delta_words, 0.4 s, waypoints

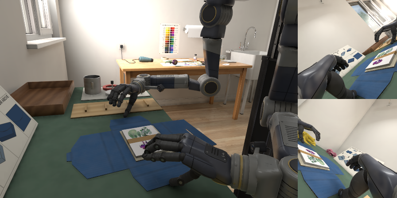R -93 272 652, -29 65 -71, -25 -76 -60, 69, tips 13 5 124, 21 89 126, 4 89 125, -13 90 122, -28 91 109. L 37 271 343, -71 64 29, 59 77 -25, 70, tips 13 -4 124, 21 -89 125, 4 -89 125, -13 -90 122, -28 -92 108. Base. Camera 317, 1 33 94, 100 -2 0

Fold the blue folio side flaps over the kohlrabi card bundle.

R right 1 up 6 near 4 tipaway 0 open 2t503499501i500500500m500500500r500500500l500500500 L left 2 up 6 away 2 tipaway 0 open 1t503500500i500499500m500499500r500500500l500500500 B500500500
